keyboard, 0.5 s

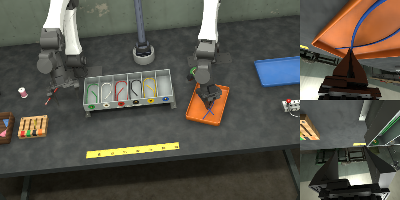R -416 1105 958, 19 83 -53, 94 0 33, 75. L 136 1198 964, 15 86 -50, 94 4 34, 1. Camera 1225, -6 76 65, 100 8 0

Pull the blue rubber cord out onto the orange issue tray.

L> a1 f9 w5 e3 l1 x1
